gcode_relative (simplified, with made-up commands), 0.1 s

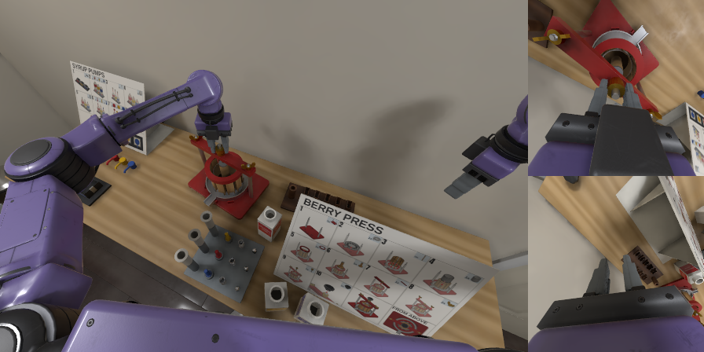R 420 -400 321, 0 0 -100, -65 76 0, 26. L 579 195 219, 0 0 -100, -8 100 0, 31. Base. Head 6 54. Camera 123 8 721, 58 6 -81, 10 -100 0

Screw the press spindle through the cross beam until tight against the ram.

T2 G91 G1 X0.0 Y-0.1 Z0.0 A0.5 B-0.1 C7.3 S46.1
